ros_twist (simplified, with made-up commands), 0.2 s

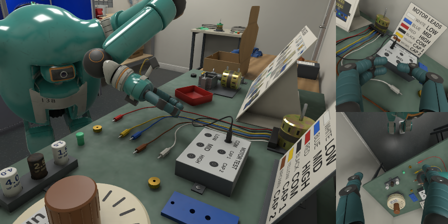R 355 -110 333, 0 0 -100, 0 100 0, 126, tips 0 -75 146, 12 74 147, -12 74 147. L 630 190 91, 71 59 -40, 71 -60 37, 18, tips 0 18 129, 12 -17 131, -12 -18 130. Base. Camera 1033 -115 338, -75 50 -44, 53 84 5

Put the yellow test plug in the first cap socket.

right_twist: {linear: {x: 0.000, y: 0.000, z: 0.000}, angular: {x: 0.00, y: 0.00, z: 0.00}}
right_gripper: {position: 0.126}
right_thumb: {thumb_x: 0.000, thumb_y: 0.000, thumb_z: 0.000}
right_index: {index_x: 0.000, index_y: 0.000, index_z: 0.000}
right_middle: {middle_x: 0.000, middle_y: 0.000, middle_z: 0.000}
left_twist: {linear: {x: -0.074, y: -0.060, z: 0.011}, angular: {x: -0.69, y: 0.07, z: 0.17}}
left_gripper: {position: 0.018}
left_thumb: {thumb_x: 0.000, thumb_y: 0.000, thumb_z: 0.000}
left_index: {index_x: 0.000, index_y: 0.000, index_z: 0.000}
left_middle: {middle_x: 0.000, middle_y: 0.000, middle_z: 0.000}
cmd_vel: {linear: {x: 0.000, y: 0.000}, angular: {z: 0.00}}
